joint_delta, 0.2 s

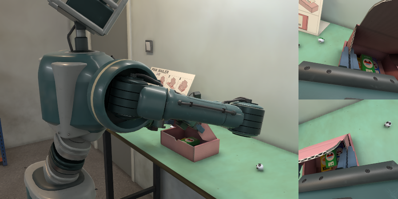R joints 75 31 -93 127 26 -96 100, 459 -78 125, 75 -3 -67, -9 -100 -4, 2. L joints 74 34 -115 127 -13 -96 112, 464 111 103, 96 2 -29, 3 -100 4, 2. Torso joints 371. Base. Camera -277 -779 504, 56 79 -25, 82 -58 -1

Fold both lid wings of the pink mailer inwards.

R493495486503469489512501 L487494490491470486509501 B500500500
